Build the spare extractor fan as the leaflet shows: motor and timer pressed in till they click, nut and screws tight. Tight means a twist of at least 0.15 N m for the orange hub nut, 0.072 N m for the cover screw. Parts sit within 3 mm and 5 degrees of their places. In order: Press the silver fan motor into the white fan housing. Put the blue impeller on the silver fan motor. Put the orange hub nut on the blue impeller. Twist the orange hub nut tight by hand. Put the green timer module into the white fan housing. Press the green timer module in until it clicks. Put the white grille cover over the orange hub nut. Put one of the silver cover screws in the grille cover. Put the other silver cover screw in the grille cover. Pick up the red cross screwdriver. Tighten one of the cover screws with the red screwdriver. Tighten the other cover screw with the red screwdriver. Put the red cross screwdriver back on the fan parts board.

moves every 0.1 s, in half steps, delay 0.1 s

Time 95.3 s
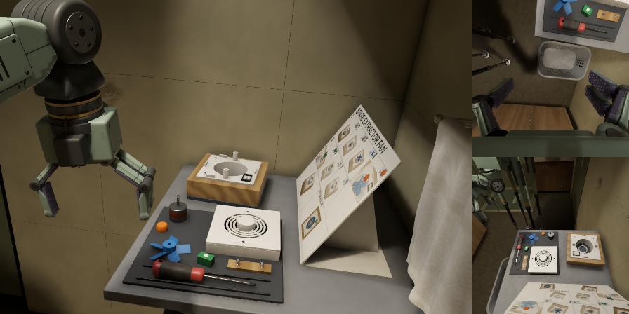C523 R461571364508599509600491503120e415538283

hold
B501501504
B502504513
B505509526
B507514540
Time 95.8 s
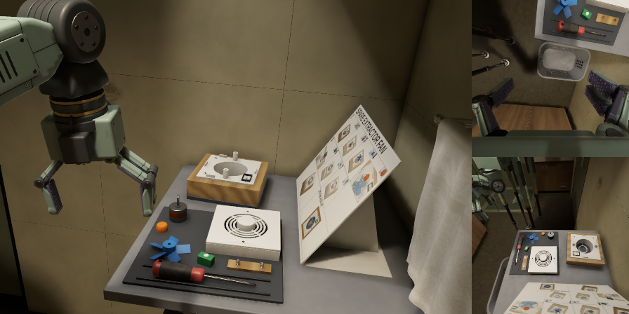C523 R462571370508599510599491506120e420538287

B510518551
B511521560
B512524569
B512525574
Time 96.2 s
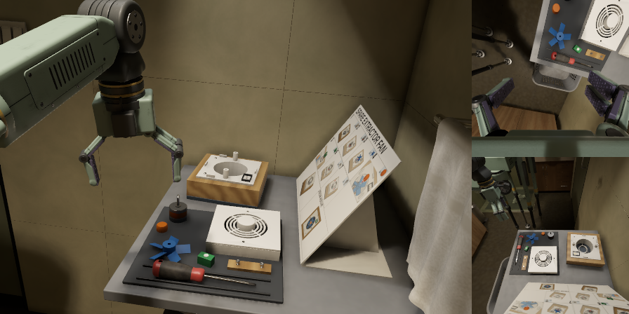C523 R468571396507599511598491520120e434538304

B513526577
B513527577
B513526574
B512524570
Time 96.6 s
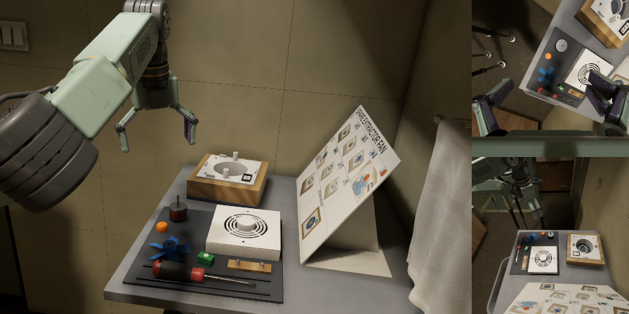C523 R468571436504599512591491541120e455538339

B511521563
B510519555
B508515543
B505510529
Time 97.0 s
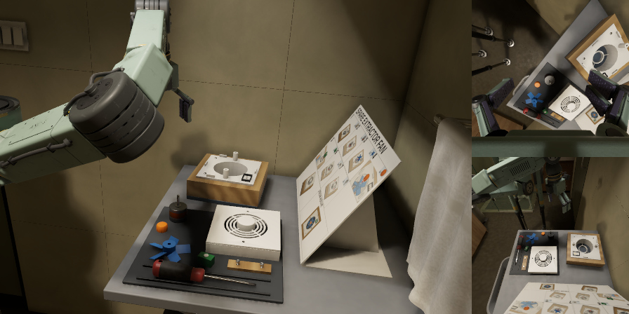C523 R461571470502599512582492557120e468538377

B503505516
hold
hold
hold
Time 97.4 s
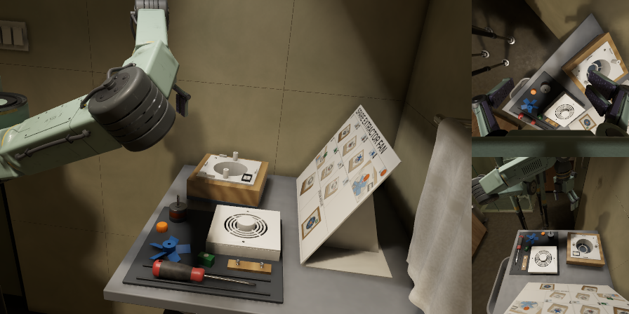C523 R460571475502599512580491559120e469538382

hold
hold
E498500
E483501
E455503
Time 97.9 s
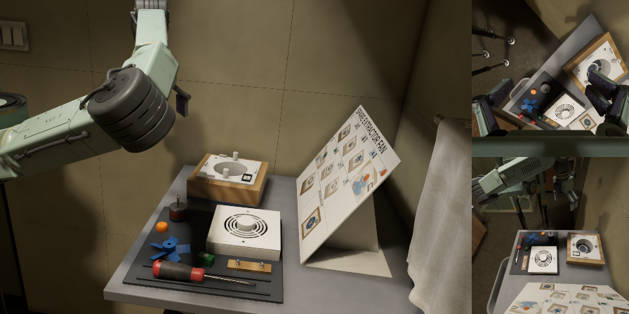C523 R460571475502599512580491559120e469538382

E420506
E388508
E369509
E362509
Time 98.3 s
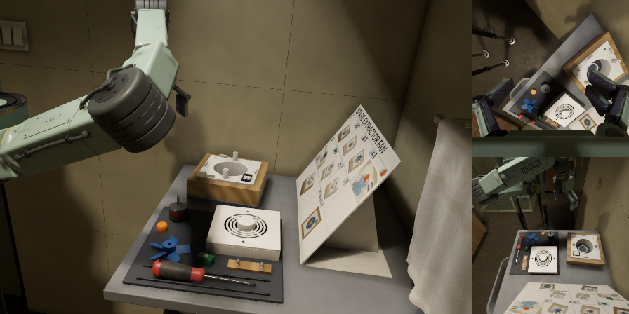C523 R460571475502599512580491559120e469538382

E373509
E398507
E434505
hold
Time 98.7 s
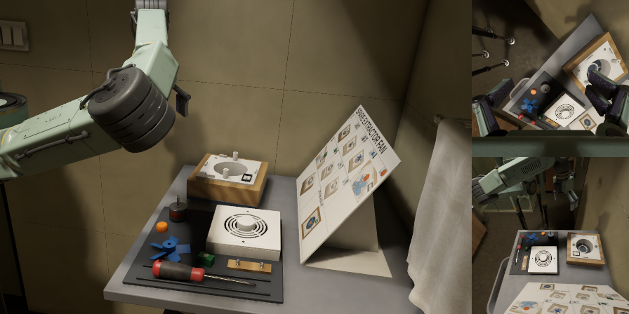C523 R460571475502599512580491559120e469538382

hold
hold
hold
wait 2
R504510487502512501460
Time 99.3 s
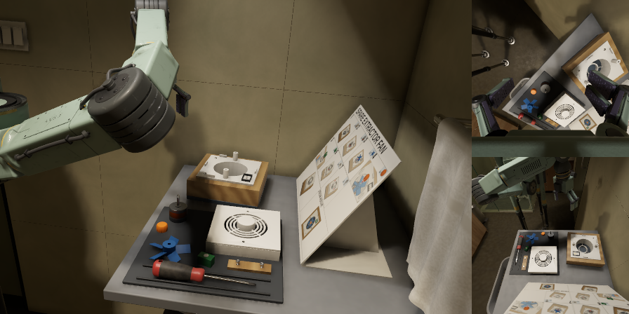C523 R460571475502599512580491559120e469538382

R510522472504526501460
R520542445508550502460
R528558425513570504460
R532570409517584505460
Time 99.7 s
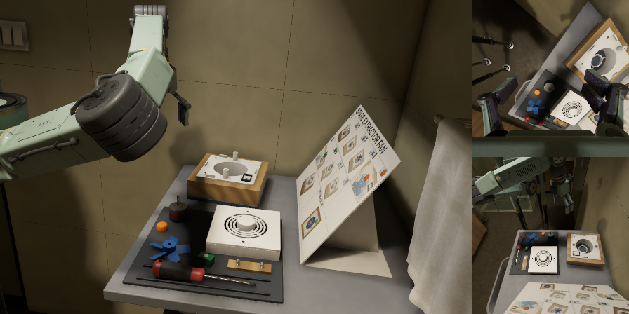C523 R462577467504599515592490537103e463542367

R534574404519588507464
R533572407520586510500
R531566413520580510500
R523550434514558508500
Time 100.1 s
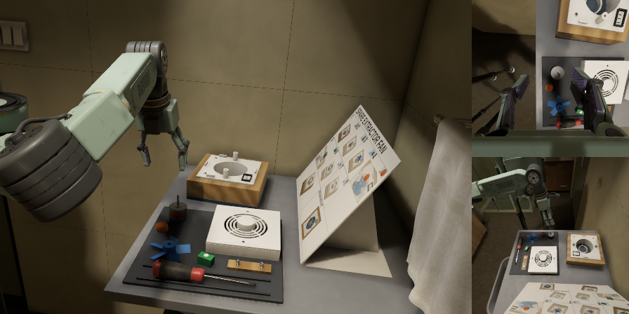C523 R468590450510597524598494483071e449551348

R514532458509536505500
R505516481503518503500
hold
hold
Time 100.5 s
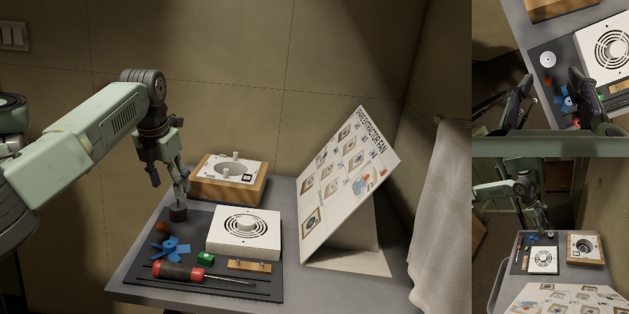C523 R472598440514595528588501453062e437557338

hold
hold
hold
hold
R506512510493500504500
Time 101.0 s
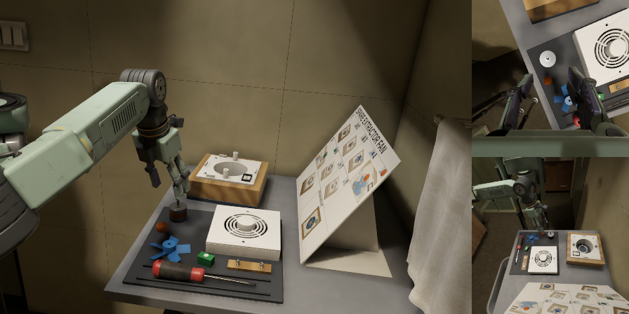C523 R472598440514595527588500453062e437557339

R510526524483500508500
R515544542471500515500
R516558552463500519500
R515562544468500516500
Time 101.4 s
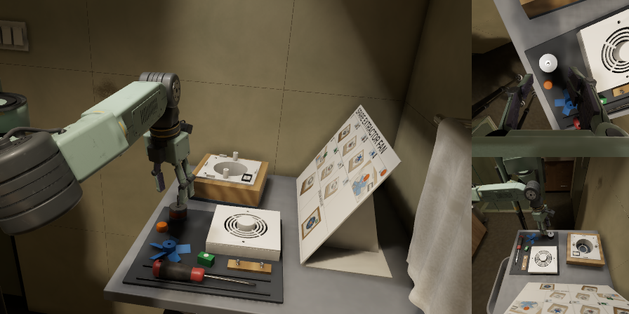C523 R475606448504599510588501453062e453548353

R509558527479500509500
R503550511491500504500
R501538504498500499469
R498522499
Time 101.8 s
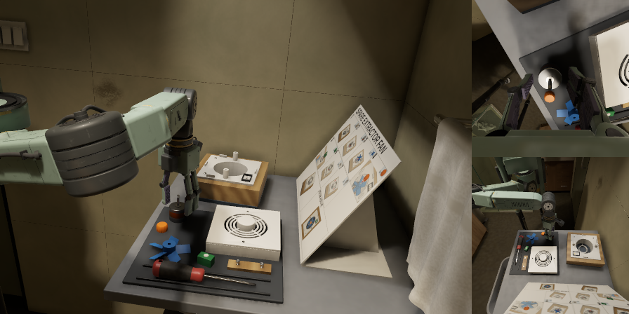C523 R476616451500600500588500453062e461547362

hold
R500500500500500500500
hold
hold
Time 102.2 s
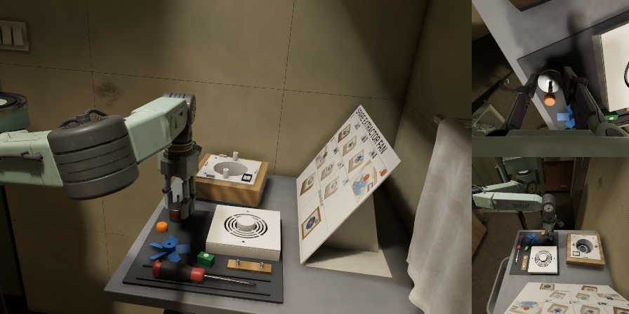C523 R476618451500600500588500453043e462548362

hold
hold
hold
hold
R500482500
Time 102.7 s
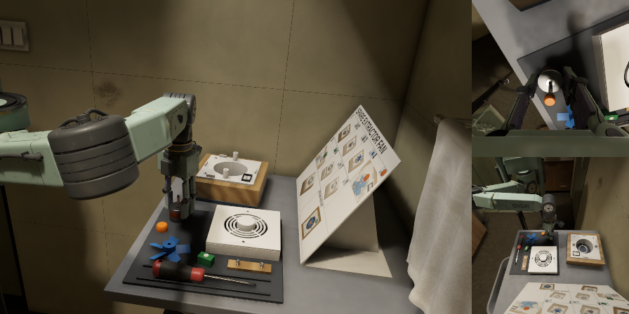C523 R476618451500600500588500453043e462548362

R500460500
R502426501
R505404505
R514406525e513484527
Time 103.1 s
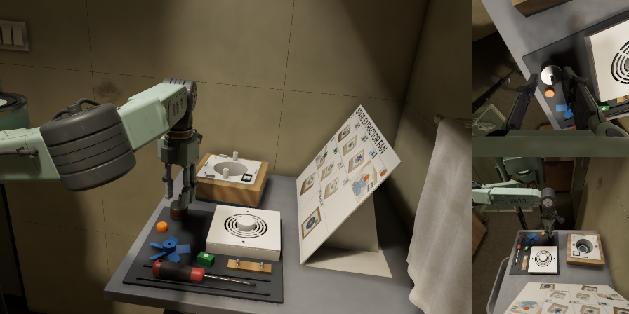C523 R476607451501600500588500453044e460545362

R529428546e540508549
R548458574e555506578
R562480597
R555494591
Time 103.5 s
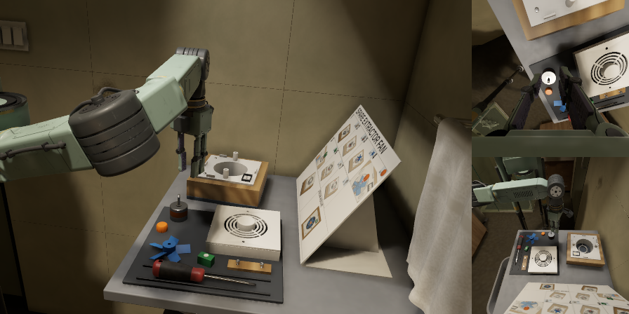C523 R483594462500600500588500453031e466543371

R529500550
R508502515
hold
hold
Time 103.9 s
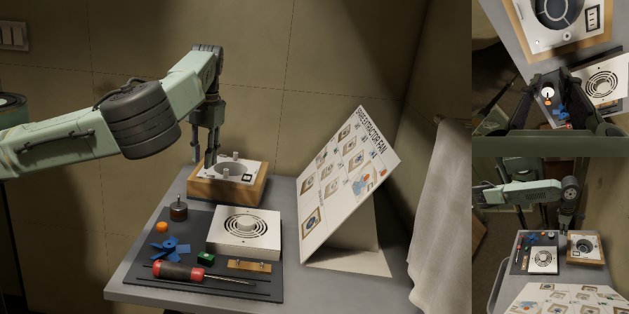C523 R488593471500600500588500453031e472542384

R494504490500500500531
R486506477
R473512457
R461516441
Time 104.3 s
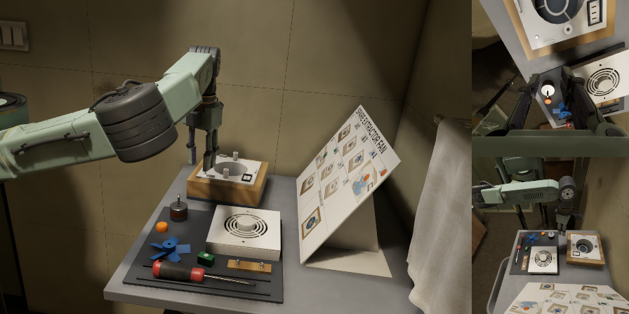C523 R487594469500600500588500453042e471542381

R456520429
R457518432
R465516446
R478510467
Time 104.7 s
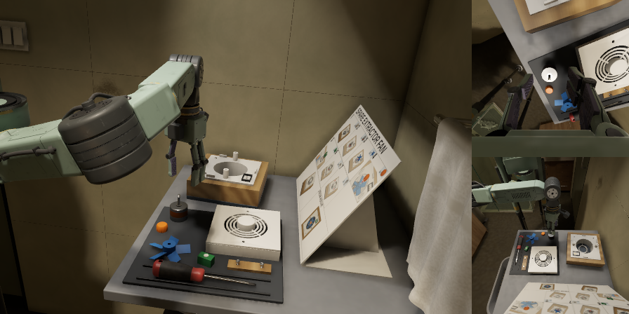C523 R478598455501600500588499453062e464544368

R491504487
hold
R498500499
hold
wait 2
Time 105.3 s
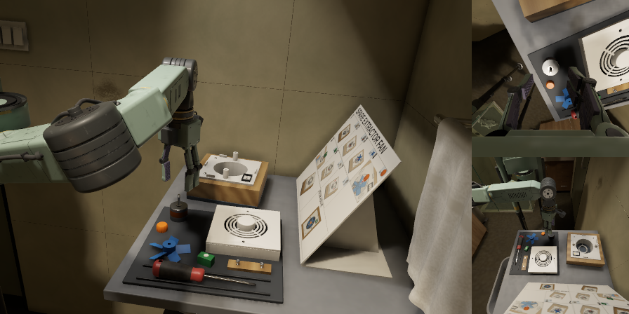C523 R476599452500600500588500453062e461545363

hold
R502512501
R502528501
R500548500
R500560500
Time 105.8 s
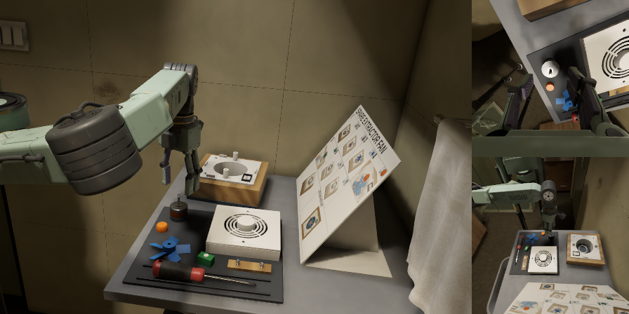C523 R476604452500600500588500453062e462547363

R500560500
R500552500
R500542500
R500532500
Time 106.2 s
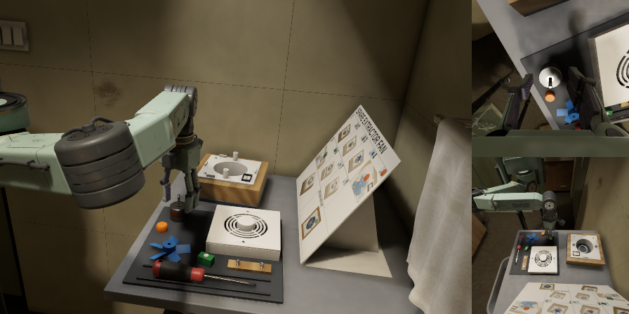C523 R476615452500600500588500453062e463551363

R500516500
hold
hold
R498500499502500501469
hold
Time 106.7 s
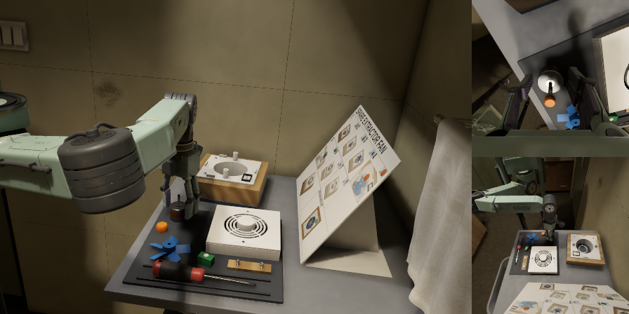C523 R476618452500600500588500453062e464553363

R501500498500500500500
hold
hold
hold
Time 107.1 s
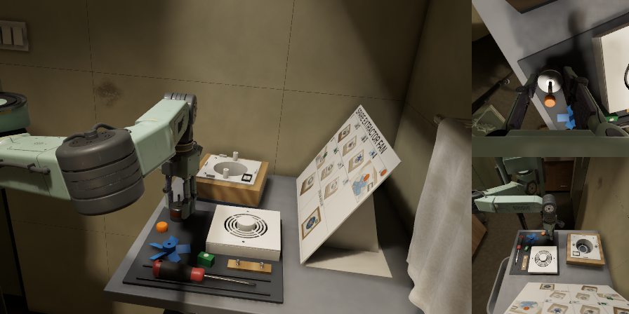C523 R476618452500600500588500453043e464553362

hold
hold
hold
hold
R500486500
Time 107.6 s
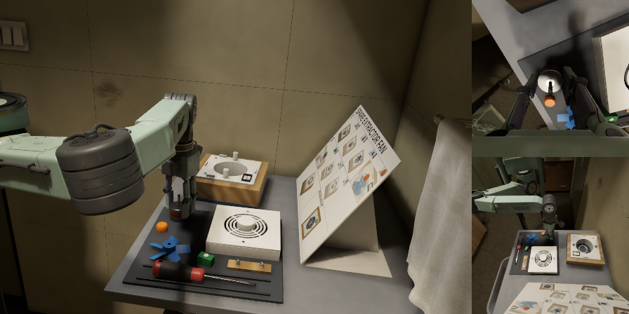C523 R476618452500600500588500453043e464553362

R500466500
R502434501
R503410505
R510408517
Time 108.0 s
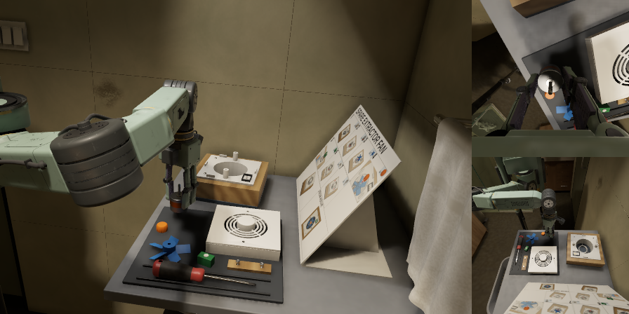C523 R476608452500600500588500453043e463550362

R521422535
R537448558
R550472579
R562488597
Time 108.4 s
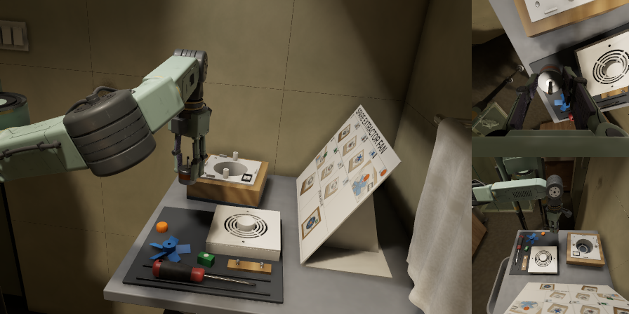C523 R482594461499600500588501453043e465543370

R566496604
R567500606
R567500606
R565504602
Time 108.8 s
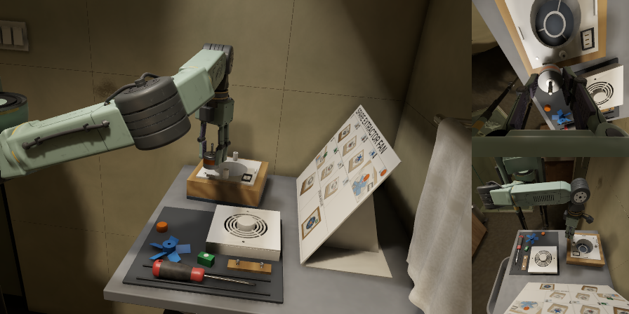C523 R495593482499600499588501453043e474541392

R559510592
R542528566
R525546536
R511562513
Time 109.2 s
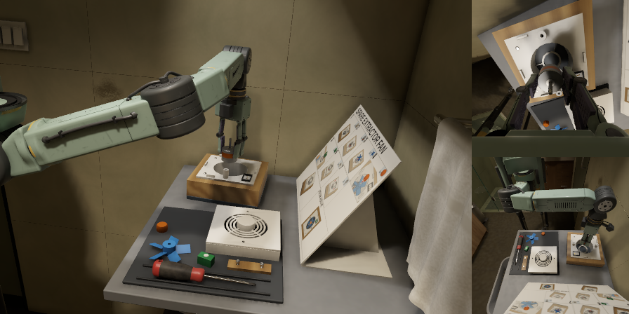C523 R506597498499600499588501453043e479544412

R503566505
R500558500
R501540498
R501522498
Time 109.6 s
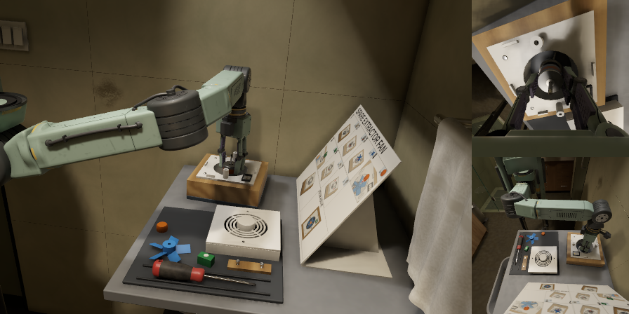C523 R507610499500600500588500453043e481550413

hold
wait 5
R500500500
R500504500
R500508500
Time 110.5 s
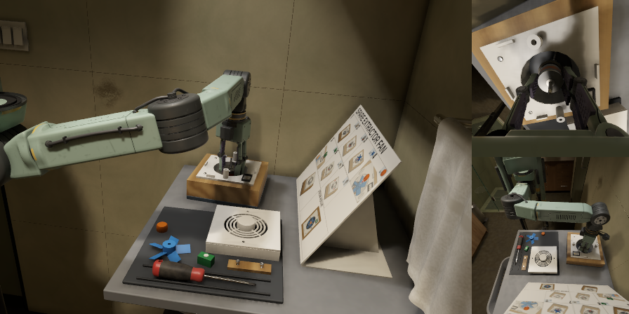C523 R507612499500600500588500453043e481552412

R500510500
R500508500
R498508499
R498510499
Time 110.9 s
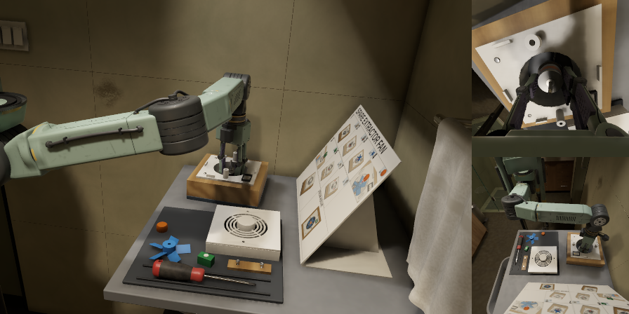C523 R507614499500600500588500453043e481553412

R500510500
R500508500
R500508500
R500508500
